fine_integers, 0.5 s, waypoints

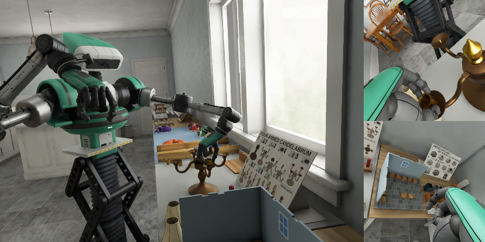R 436 -336 463, -1 0 -100, 98 18 -1, 40, tips 15 9 117, 15 85 118, 6 43 74, -10 40 66, -22 39 59. L 504 152 197, 0 0 -100, 84 54 0, 23, tips 26 -29 124, 23 -69 126, 5 -65 125, -10 -41 58, -22 -41 53. Base. Camera 957 -727 538, -54 83 -16, 84 54 -8
43616,-33565,46281,-20087,-24056,25,4045,1495,859,11682,1522,8498,11783,641,4309,7376,-977,3992,6607,-2168,3898,5922,50412,15192,19683,-15014,-27579,-4,2343,2600,-2875,12388,2320,-6946,12605,508,-6490,12467,-963,-4100,5791,-2173,-4086,5264,0,0,0

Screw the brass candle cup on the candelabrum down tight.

43591,-33485,46250,-20034,-24128,9,4058,1489,852,11680,1523,8446,11784,641,4363,7344,-982,4015,6591,-2142,3899,5885,50394,15364,19599,-14983,-27600,-51,3639,1662,-2146,12416,2320,-7241,12509,575,-7222,12465,-961,-3992,6147,-2073,-3886,5565,-53,64,-1
